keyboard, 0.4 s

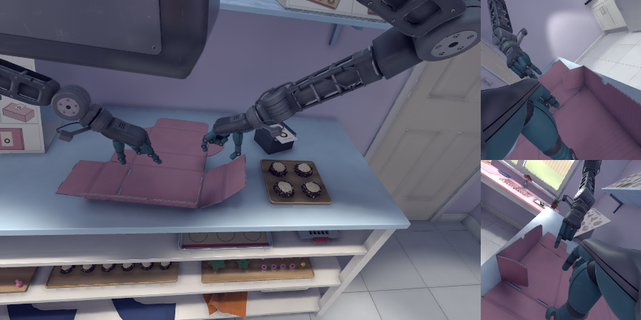R 2 483 601, -21 98 -2, -98 -21 1, 45, tips 14 6 120, 15 89 122, 6 44 74, -10 40 66. L -218 523 577, 20 97 12, -98 20 5, 64, tips 14 7 124, 15 -99 126, 6 -44 74, -10 -40 66. Base. Camera 624, 8 64 76, 99 -13 0

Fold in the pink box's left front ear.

R> a46 r1 w7 i1 l1 z8 thumb 2 -6 4 index 0 5 2 L> a49 r18 s85 i9 e3 l11 x8 thumb 0 -5 0 index 0 3 0 ring 0 0 1
